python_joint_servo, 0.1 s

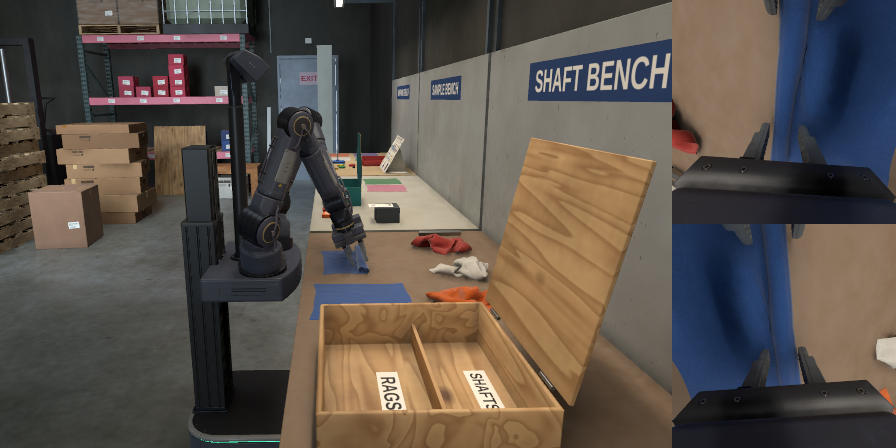R joints -47 32 -19 129 -58 21 -7, 385 -65 825, 36 0 -93, 93 0 36, 40. L joints -32 30 -4 130 -71 27 2, 385 78 826, 37 1 -93, -93 -1 -37, 40. Torso joints 435. Base. Camera 295 -1817 1374, 1 97 -23, 100 -1 -1
right.servo_j([-0.827, 0.566, -0.337, 2.247, -1.015, 0.364, -0.121])
right.gripper.move(0.040)
left.servo_j([-0.567, 0.519, -0.068, 2.268, -1.234, 0.480, 0.035])
left.gripper.move(0.040)
torso.move(0.435)
base.move(0.000, 0.000, 0.000)

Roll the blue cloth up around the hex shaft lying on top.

pass
